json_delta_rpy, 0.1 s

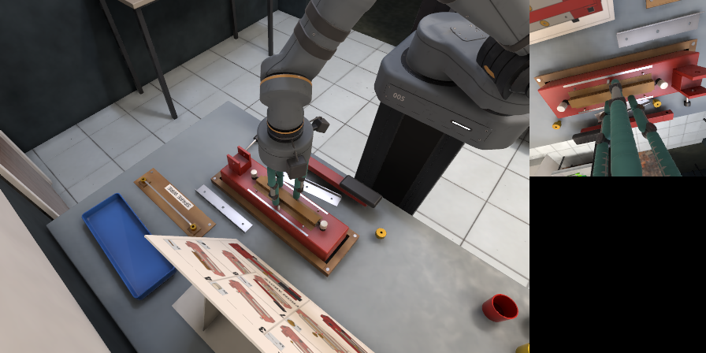R 418 -116 77, -1 1 -100, 50 -87 -1, 42. Base. Camera 724 129 665, -42 -42 -80, -68 74 -3

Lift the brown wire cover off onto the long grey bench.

{"arm": {"grip": 0.16}}
